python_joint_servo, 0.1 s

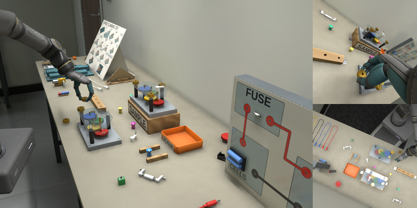R joints 14 12 71 119 -57 61 107, 372 245 891, 0 0 -100, 94 -33 0, 18, tips 12 24 104, 18 55 105, 4 54 105. Torso joints 443. Base. Camera 531 -839 1321, 10 91 -40, 99 -11 -1
arm.servo_j([0.248, 0.205, 1.245, 2.084, -0.992, 1.062, 1.862])
arm.gripper.move(0.018)
arm.move_thumb(0.012, 0.024, 0.104)
arm.move_index(0.018, 0.055, 0.105)
arm.move_middle(0.004, 0.054, 0.105)
torso.move(0.443)
base.move(0.000, 0.000, 0.000)

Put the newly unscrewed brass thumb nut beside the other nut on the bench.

arm.servo_j([-0.034, 0.412, 1.119, 2.088, -1.188, 1.151, 2.103])
arm.gripper.move(0.003)
arm.move_thumb(0.014, 0.037, 0.100)
arm.move_index(0.017, 0.046, 0.102)
arm.move_middle(0.004, 0.050, 0.103)
